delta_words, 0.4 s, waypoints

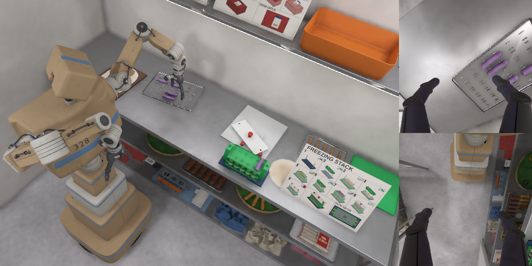R -259 1172 717, 0 100 0, 54 0 84, 126, tips 0 -74 146, 0 74 147. L -20 1260 1323, 0 100 0, -51 0 86, 104, tips 0 61 146, 0 -60 147. Base. Camera 1414, 7 78 62, 100 -9 0

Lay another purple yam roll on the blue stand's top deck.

R down 1 tipaway 0 L left 50 down 50 away 70 ccw 28 open 1t500500500i500500500 B499500500
